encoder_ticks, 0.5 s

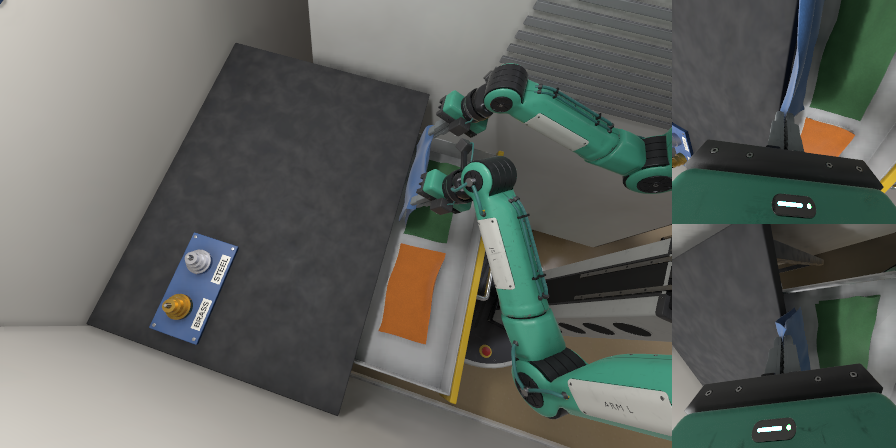R joints -10 -5 -9 115 -5 -81 87, 469 -153 884, 41 7 -91, -90 -14 -42, 2. L joints 2 8 -45 111 -12 -92 -37, 432 46 884, 40 6 -91, -90 -14 -41, 3. Torso joints 829. Base. Camera 479 386 1606, 13 -26 -96, -89 -46 0
1937,1990,1943,3354,1987,1126,3043,2,2070,2144,1539,3308,1910,1003,1623,3,829,0,0,2048

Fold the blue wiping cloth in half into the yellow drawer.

1879,2002,1941,3294,1987,1202,3054,3,2017,2157,1528,3246,1914,1085,1657,3,828,0,0,2048
